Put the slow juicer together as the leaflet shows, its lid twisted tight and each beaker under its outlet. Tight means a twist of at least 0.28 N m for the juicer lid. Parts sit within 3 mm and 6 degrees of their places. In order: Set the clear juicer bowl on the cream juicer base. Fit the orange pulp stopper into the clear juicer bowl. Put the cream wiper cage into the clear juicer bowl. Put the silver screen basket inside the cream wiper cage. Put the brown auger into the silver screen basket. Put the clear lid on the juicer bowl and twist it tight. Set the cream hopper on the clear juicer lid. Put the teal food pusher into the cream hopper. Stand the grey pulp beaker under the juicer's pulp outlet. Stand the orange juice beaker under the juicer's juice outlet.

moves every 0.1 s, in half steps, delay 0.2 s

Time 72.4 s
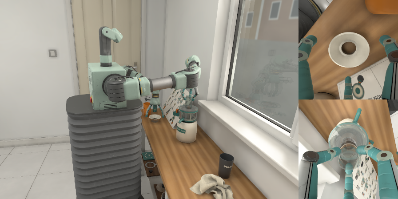C519 R568607575499600501437499578041t500473645i527513646m476516645e550558507 L514668648500600500501500600142t500579647i568460647m431460647e452584672

R494500494500530500500
R494500494500520500500i464486480m528479482
hold
Ri461489480m525476483
hold
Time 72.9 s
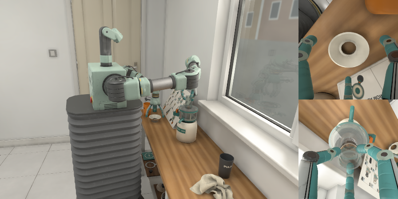C519 R569607575500600500457500590041t500473645i529512646m479518645e550559507 L514668649500600500501500600142t500579647i568460647m431460647e452584672

hold
R496498496500488503500t501519492i466494484m518478487
R496496496499470501500t501515494i470497488m514480491
R496494496500460500500t501513496i473499490m511482493
R497492494501462499500t501511497i477498492m511485494
R499490496500476500500t501509497i481496493m512488494
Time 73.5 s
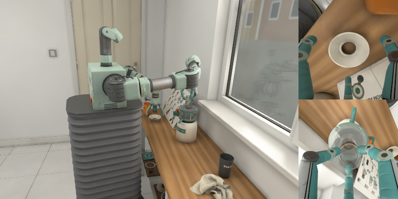C519 R568607575499600500445500584042t500473646i526515646m475515645e550558507 L514668649500600500501500600142t500579647i568460647m431460647e452584672

Rt501509497i486495495m513491495
R497490497t501508497i488494495m514494495
R497490497t501507498i489493496
Rt501507498i490493496m513495496
Ri490493496m513495496
